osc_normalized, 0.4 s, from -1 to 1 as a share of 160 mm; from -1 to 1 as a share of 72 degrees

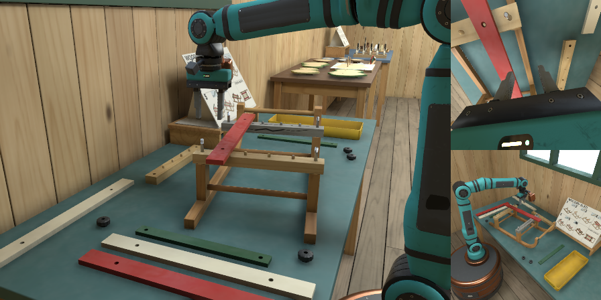R 609 -164 229, 1 1 -100, 100 4 1, 49. Camera 275 813 482, 27 -91 -33, -96 -28 0

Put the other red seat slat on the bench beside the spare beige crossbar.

[-0.271, -0.232, -0.086, 0.000, 0.003, 0.007, 0.10]
